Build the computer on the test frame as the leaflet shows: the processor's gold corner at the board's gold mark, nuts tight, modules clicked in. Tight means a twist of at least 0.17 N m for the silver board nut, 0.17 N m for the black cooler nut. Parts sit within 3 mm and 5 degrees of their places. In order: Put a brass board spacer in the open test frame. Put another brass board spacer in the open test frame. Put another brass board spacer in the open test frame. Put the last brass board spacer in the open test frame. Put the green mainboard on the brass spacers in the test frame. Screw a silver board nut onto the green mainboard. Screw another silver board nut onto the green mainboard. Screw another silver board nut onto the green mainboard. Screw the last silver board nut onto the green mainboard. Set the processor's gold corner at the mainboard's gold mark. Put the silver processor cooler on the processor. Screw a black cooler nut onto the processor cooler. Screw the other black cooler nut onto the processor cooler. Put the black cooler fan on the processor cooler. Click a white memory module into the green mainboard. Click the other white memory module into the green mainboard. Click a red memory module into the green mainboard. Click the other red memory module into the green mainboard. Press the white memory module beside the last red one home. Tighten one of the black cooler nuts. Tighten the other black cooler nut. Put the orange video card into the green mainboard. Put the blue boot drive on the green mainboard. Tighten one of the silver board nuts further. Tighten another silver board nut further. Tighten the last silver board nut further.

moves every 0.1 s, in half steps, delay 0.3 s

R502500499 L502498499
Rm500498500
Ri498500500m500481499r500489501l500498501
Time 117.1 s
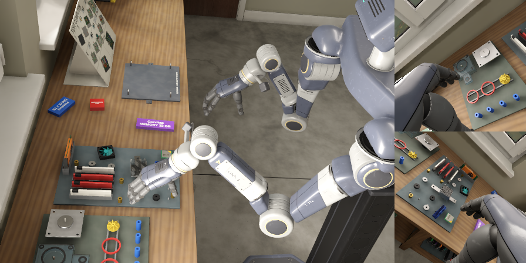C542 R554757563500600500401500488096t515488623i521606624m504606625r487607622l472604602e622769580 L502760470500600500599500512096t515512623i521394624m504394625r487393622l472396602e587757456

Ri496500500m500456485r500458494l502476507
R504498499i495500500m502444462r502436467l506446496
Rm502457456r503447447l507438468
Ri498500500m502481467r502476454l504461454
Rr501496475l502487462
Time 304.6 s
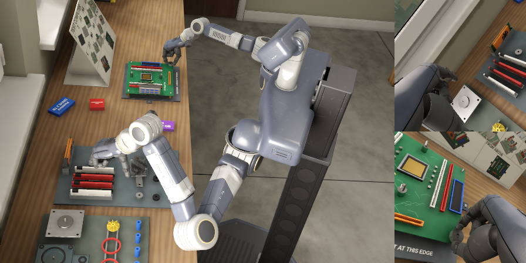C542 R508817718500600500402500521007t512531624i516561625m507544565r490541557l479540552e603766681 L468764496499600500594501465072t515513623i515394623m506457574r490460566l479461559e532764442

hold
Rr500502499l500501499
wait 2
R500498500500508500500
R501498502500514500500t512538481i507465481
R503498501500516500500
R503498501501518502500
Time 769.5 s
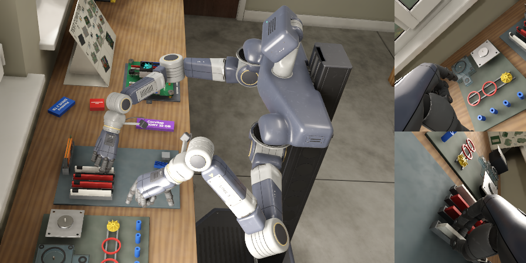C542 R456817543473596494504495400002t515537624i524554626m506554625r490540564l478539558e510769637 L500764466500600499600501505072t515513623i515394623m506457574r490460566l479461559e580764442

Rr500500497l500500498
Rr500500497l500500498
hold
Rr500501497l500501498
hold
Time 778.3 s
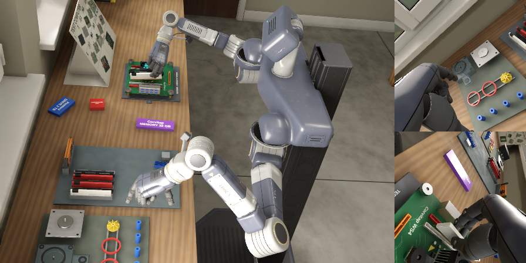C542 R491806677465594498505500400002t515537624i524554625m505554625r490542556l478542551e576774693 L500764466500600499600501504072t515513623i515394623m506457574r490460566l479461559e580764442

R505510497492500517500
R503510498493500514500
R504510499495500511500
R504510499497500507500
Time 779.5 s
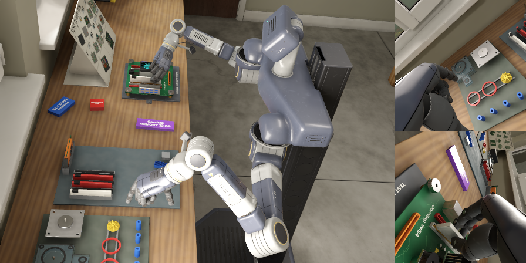C542 R491811676450586491505493400002t515537624i525554625m505555625r490542556l478542551e583784689 L500764466500600499600501504072t515513623i515394623m506457574r490460566l479461559e580764442

hold
hold
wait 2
Rt502515495i498493498m500493497
Rt501506498i499497499m500497499
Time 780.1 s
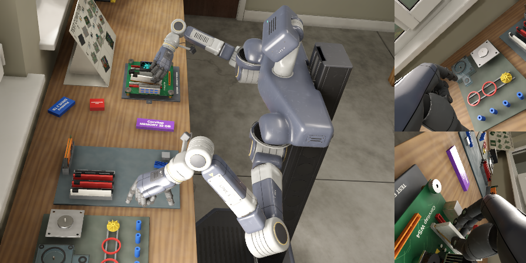C542 R491811676450586491505493400002t515537624i525554626m506555625r490542556l478542551e583785689 L500764466499600499600501504072t515513623i515394623m506457574r490460566l479461559e580764442

Rt500499500i500501500m500501500
Rt500498500i500502500m500502500
Rt500497500i500503500m500503500
Ri500503500m500503500
Rt500498500
Rt501500500i500504500m500502500r500498503l500499501
Rr500498506l500498505
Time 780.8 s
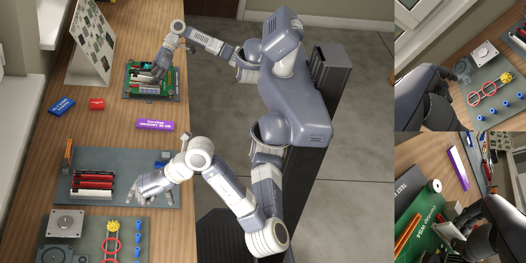C542 R491812676450586491505493400008t514534624i525557626m506558625r490542556l478542551e583785689 L500764466500600499600500505072t515513623i515394623m506457574r490460566l479461559e580764442

Rt501500500r500498506l500499504
Ri499501499m501501500r500500503l500500505
Ri499500499r500500502l501499504
Ri499500500r500500502l501499504
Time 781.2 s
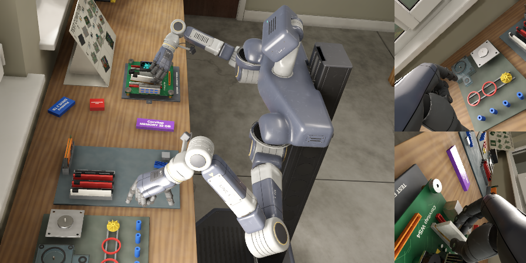C542 R491812676450586491505493400011t515534624i525560626m506560625r490540561l478540554e583785689 L500764466499600499600501505072t515513623i515394623m506457574r490460566l479461559e580764442

hold
Rr500500502
Rr500500502l500500501
Rr500500502
hold
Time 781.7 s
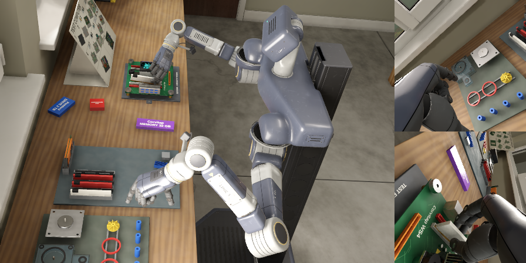C542 R491811676450586491505493400012t515534624i523561625m507560625r490540565l479539560e583785689 L500764466499600499600501504072t515513623i515394623m506457574r490460566l479461559e580764442

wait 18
R503496501
R502486499501500497500e497486507
R502474499503500493500e492472513
R499470498506500484500
R494474499511500473500
R484482498512500468500 L502500499
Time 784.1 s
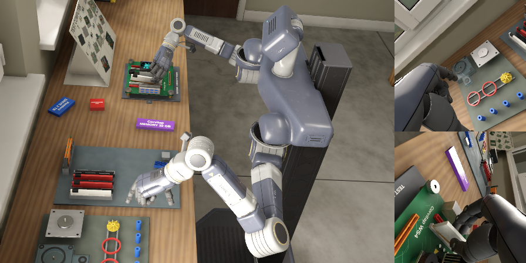C542 R491809676452587492505494400012t515534624i523560625m507560625r490540566l478539560e582782690 L500764466499600499600501504072t515513623i515394623m506457574r490460566l479461559e580763442

R474490498512502468500
R470496498512502468500
R470498498512500468500e422448495
R472498497512500468500
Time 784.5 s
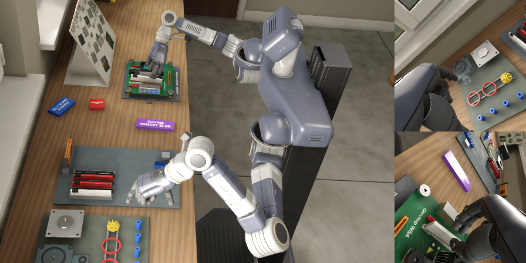C542 R489805676473596500504501400012t515534624i523560625m507560625r490540566l478539560e570771693 L500764466499600499600501504072t515513623i515394623m506457574r490460566l479461559e580764442

R473498496512502471500
R484498498508502483500
hold
R503498501
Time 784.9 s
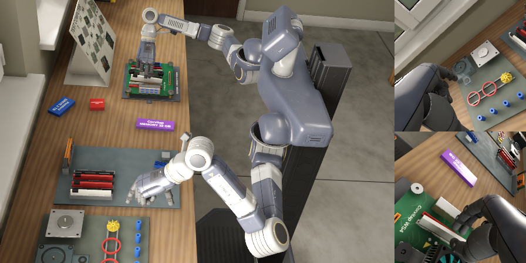C542 R483805676498600509504509400012t515534624i523560625m507560625r490540566l478539560e553761690 L500764466499600499600501504072t515513623i515394623m506457574r490460566l479461559e580764442

hold
hold
hold
hold
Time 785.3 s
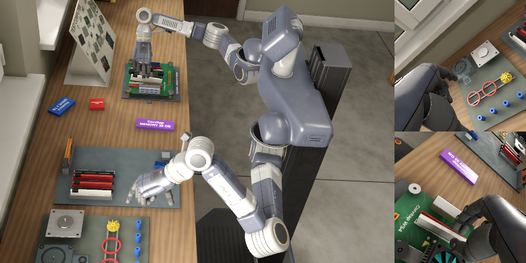C542 R482805676500599510504510401012t515534624i523560625m507560625r490540566l478539560e552760690 L500764466499600499600501504072t515513623i515394623m506457574r490460566l479461559e580764442

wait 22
Rt500499500i500499500
Rt500503500i500495500m500495500
hold
Ri500495500
Rt500503501i500494500m500495500
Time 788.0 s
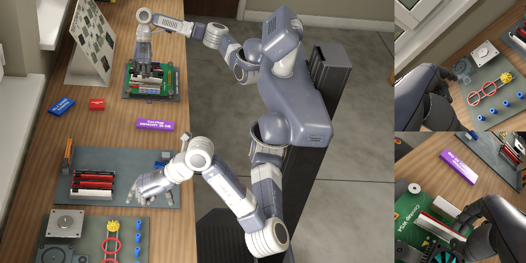C542 R482805676500599510504510401012t515533624i523560625m507560625r490540566l478539560e552760690 L500764466499600499600501504072t515513623i515394623m506457574r490460566l479461559e580764442

Rt500503501i500495500m500495500
Rt500504500m500495500
Rt500506500
Rt500505498i500497499m499498499
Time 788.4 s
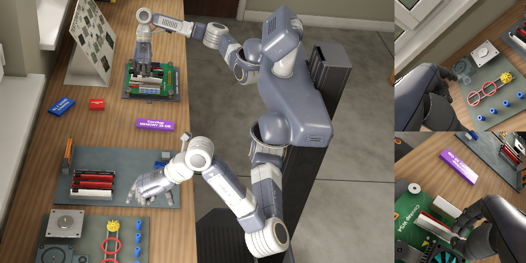C542 R482805676500599510504510401002t515537624i524554626m507554625r490540566l478539560e552760690 L500764466500600499600501504072t515513623i515394623m506457574r490460566l479461559e580764442

R502500499t501511496i499494498m499495498r500500498l501500498
R503502498t501518492i498491496m499491495r500500497l501500497
R504502495t500508497i499496498m500496498
R504502495t500503499i499498499m500499499r500500497l501500497
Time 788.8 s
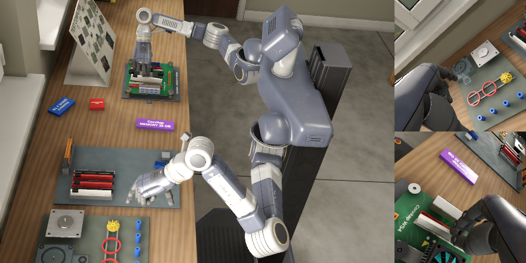C542 R482805676500599510504510401000t515541624i524551626m506551625r490540566l478539560e552760690 L500764466499600499600501504072t515513623i515394623m506457574r490460566l479461559e580764442

R503504498i499499500m500499500r500500497
R503506501m500499500l500501498
R501506502t500503499r500501498
R502508506t500503499m499500500
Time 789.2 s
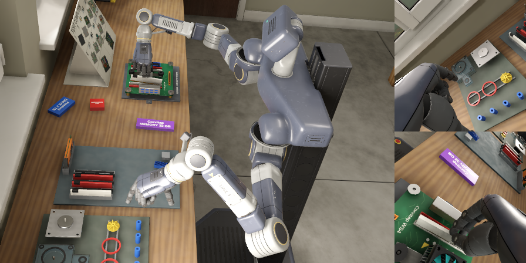C542 R482806675500599510504510401000t515542624i524550625m506549624r490540562l479539556e552761690 L500764466499600499600501504072t515513623i515394623m506457574r490460566l479461559e580764442

R502510506r500501500
R502512503m500501501
R501514502
R501516502
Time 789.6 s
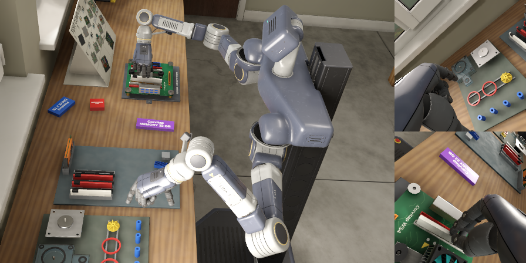C542 R482806675499599510504510401000t515541624i524550626m506548623r490541560l479540555e552762690 L500764466499600499600501505072t515513623i515394623m506457574r490460566l479461559e580764442

R502520503t501512496i499495498m500499500
R502524503t502520492i498492496m499495498r500501499l500500499
R502526503t502522491i497492496m500495497r500501498l500501498
R502528506i497491496r500501497
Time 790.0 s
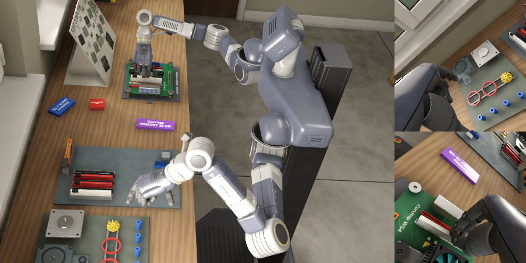C542 R482807675499599510504510401000t515540624i523549625m506546623r490541560l479540555e552762690 L500764466499600499600501504072t515513623i515394623m506457574r490460566l479461559e580764442

R502532506l500501498
R502534506i498492497r499501498l500501498
R502536506i498492497m499496498r499501498
hold
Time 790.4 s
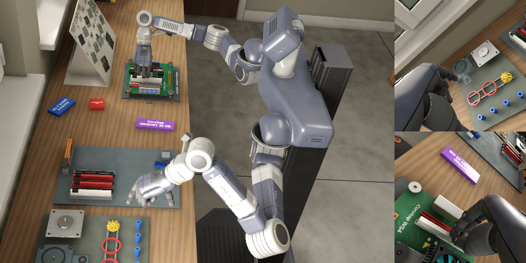C542 R482808675499599510504510401000t515541624i523547624m506545622r490542558l479541553e552763689 L500764466499600500600501505072t515513623i515394623m506457574r490460566l479461559e580764442

hold
hold
hold
hold
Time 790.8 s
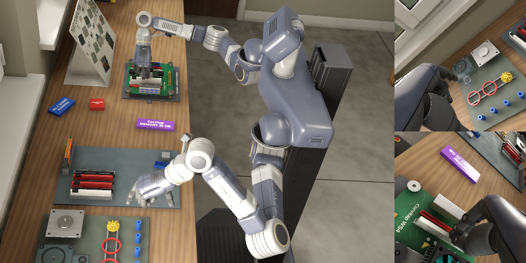C542 R482809675499599510504510401000t515541624i523545624m506545622r490543556l478542551e552763689 L500765466499600500600501505072t515513623i515394623m506457574r490460566l479461559e580764442

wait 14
R506518508
R506508508
R507500507
R508490504e502488503
R507480503
R503476501t501514495i497497498m500497499
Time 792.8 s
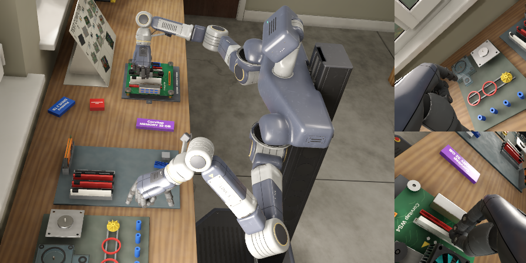C542 R482808675500599510504510401000t515542624i524546624m506546623r490543556l478542551e552763689 L500764466500600499600500504072t515513623i515394623m506457574r490460566l479461559e580764442

R502486499r500500501l501500501
R502496499t501513495m500497499l501499501
Rt501516493i498492496m499495497
Rt501517493
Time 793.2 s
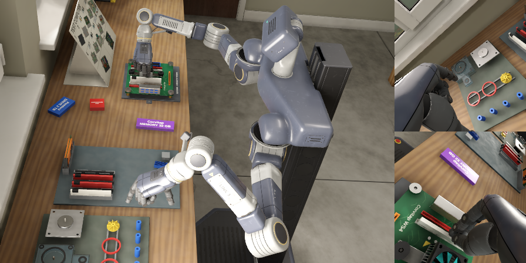C542 R482805676500599510504510401000t516543624i524549625m506547623r490543556l478542551e552760690 L500764466499600499600501504072t515513623i515394623m506457574r490460566l479461559e580764442

Rt501518492m499494497
Rt501512496i498494498m499497499r500501498l500501498
Rt500502499i499499500m500502501
Rt500501499i499500500m499502501r500500499l500501500
Rt500501499m500502501r500499502l500499502
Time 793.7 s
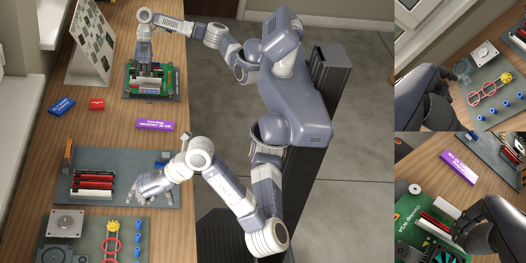C542 R482804676500599510504510401000t516544624i525549625m506547624r490543557l479541552e552760690 L500764466499600499600501504072t515513623i515394623m506457574r490460566l479461559e580764442

Rr500498503l501499503
R503500501r500499503l501499503
Rr500499502l501499502
hold
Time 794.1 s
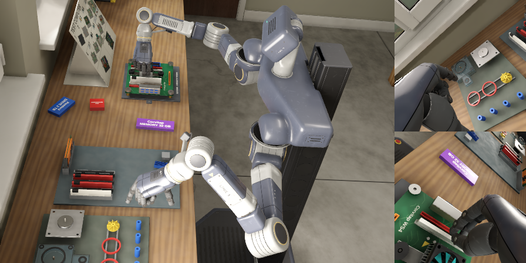C542 R482805676500599510504510401000t516542624i524551625m506549624r490542558l478541552e552760690 L500764466500600499600501504072t515513623i515394623m506457574r490460566l479461559e580764442

Rr500500501
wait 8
Ri499498499
hold
hold
hold
hold
Ri500498500
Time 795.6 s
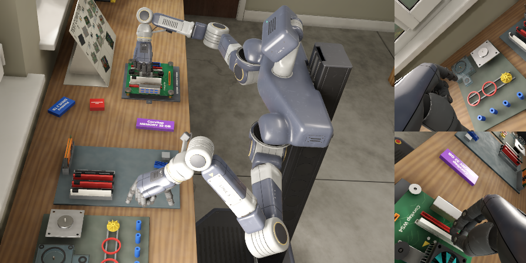C542 R482805676500599510504510401000t516542624i524551625m506549624r490542560l479540554e552760690 L500764466500600499600501504072t515513623i515394623m506457574r490460566l479461559e580764442

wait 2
R498488475499500503500l500500501
R494478448498500504500t500499500i500502500m500504501r500499502l500500502
R492484423498500504500t500493500i501509501m500510501r500498503e493500497
R489494404498498504500t500489500i500512500m500513501r500499505l500500502
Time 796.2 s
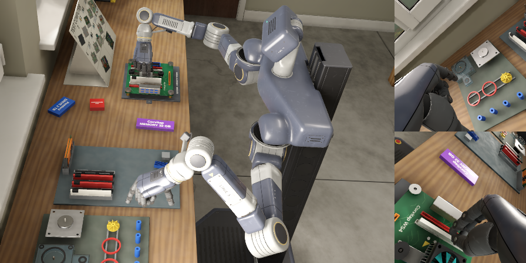C542 R482804674499599510504510401000t516542624i525550626m506549624r490542560l479540554e552760690 L500764466500600499600501504072t515513623i515394623m506457574r490460566l479461559e580764442

R489498397496498505500l500500502
R489500397496500505500i499505499r500500502e479516487
R489498397496500505500t499499501m501501500r500500501l500500502e473510485
R489498397497500507500i499500500e469506482
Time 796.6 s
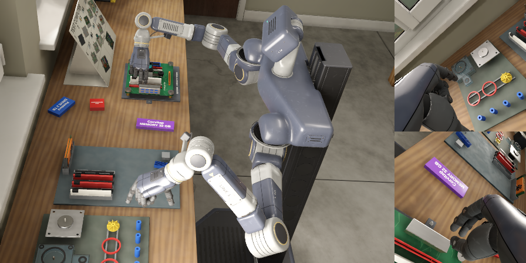C542 R479802654496600508505509400012t516533624i525561626m506560625r490540565l478540557e550762689 L500764466500600499600501505072t515513623i515394623m506457574r490460566l479461559e580764442

R489500397497500507500e468506481
R489500397496500505500l501499501e462508475
R487498398496500505500e457502471
R487498398494500506500e458500470
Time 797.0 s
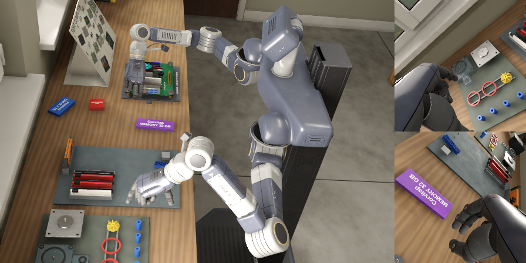C542 R476802630492599507504507400015t515532625i524562625m507562625r490540566l478540559e543764685 L500764466500600499600501504072t515513623i515394623m506457574r490460566l479461559e580764442

R487500398494500506500
R488500400497500507500
R489498397497500507500e449494452
R489498397496500505500e453494452
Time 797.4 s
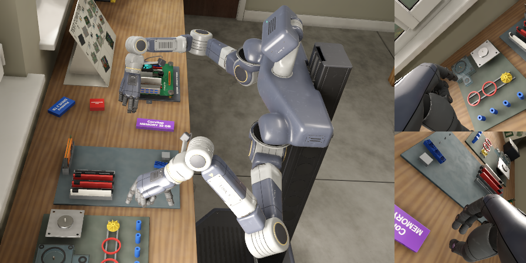C542 R472802607488599504504504400015t515532625i523562626m507562625r490540566l479539560e533764678 L500764466500600499600501504072t515513623i515394623m506457574r490460566l479461559e580764442

R488498400496500505500e454498446
R488498400496500505500e456498441
R488498400497500507500e455490436
R488500400497500507500e459494431
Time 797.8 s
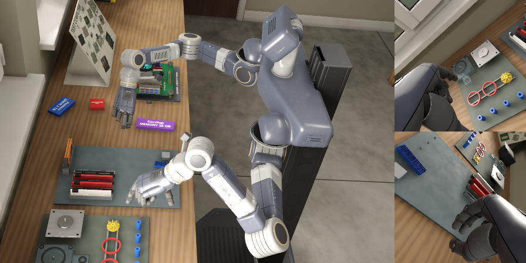C542 R469802584485599502504502400015t515532625i523562626m507562625r490540566l479539560e522763666 L500764466500600499600501505072t515513623i515394623m506457574r490460566l479461559e580764442

R487498398496500508500e463498426
R487498398494500506500e467492426
R488500400496500505500e471492421
R489498401497500507500e476492417
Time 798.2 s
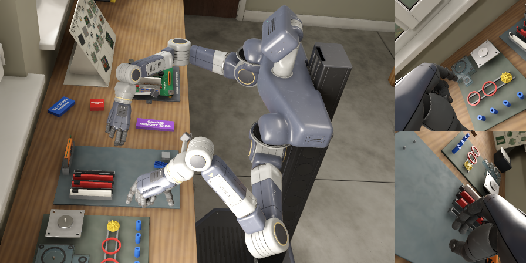C542 R466802560480598500504501400015t515532625i523562626m507562625r490540566l479539560e513761651 L500764466499600499600501505072t515513623i515394623m506457574r490460566l479461559e580763442

R488498400497500507500e482494411
R488500400496500505500e487498405
R489506404494500506500e493502406
R490518413496500508500e500508413
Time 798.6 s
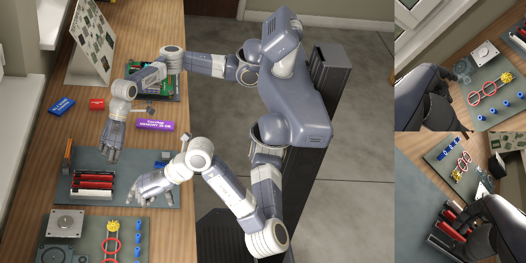C542 R462802537477597498504499400015t515532625i523562626m507562625r490540566l479539560e507759632 L500764466499600499600501504072t515513623i515394623m506457574r490460566l479461559e580764442

R494536441e505518439
R497546473498500504500e505522472
R499530496
R501508502
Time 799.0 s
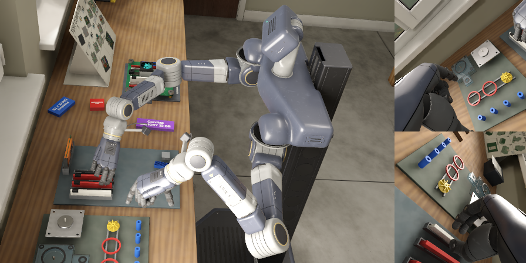C542 R460806518473596496504497400015t515532625i523562626m507562625r490540566l479539560e507761614 L500765466499600499600501505072t515513623i515394623m506457574r490460566l479461559e580764442

R502500503
hold
hold
hold
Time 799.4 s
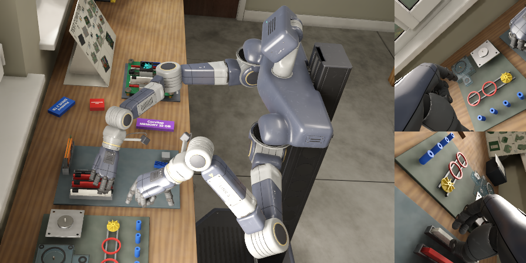C542 R460810517472596495504496400015t515532625i523562626m507562625r490540566l479539560e507763613 L500764466499600499600501504072t515513623i515394623m506457574r490460566l479461559e580764442

R501496504
R502496506
hold
hold
